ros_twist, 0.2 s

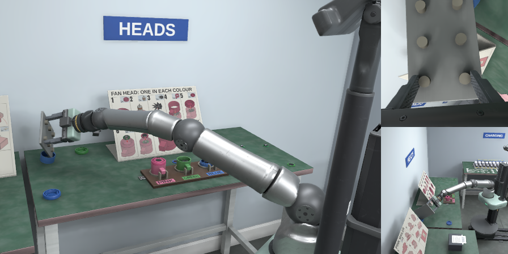R 935 213 166, 85 42 -31, -49 43 -76, 81. Base. Camera -229 933 644, 56 -76 -32, -79 -61 6

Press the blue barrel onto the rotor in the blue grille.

twist: {linear: {x: -0.071, y: 0.022, z: 0.008}, angular: {x: -0.23, y: 0.26, z: 0.20}}
gripper: {position: 0.068}
cmd_vel: {linear: {x: 0.000, y: 0.000}, angular: {z: 0.00}}
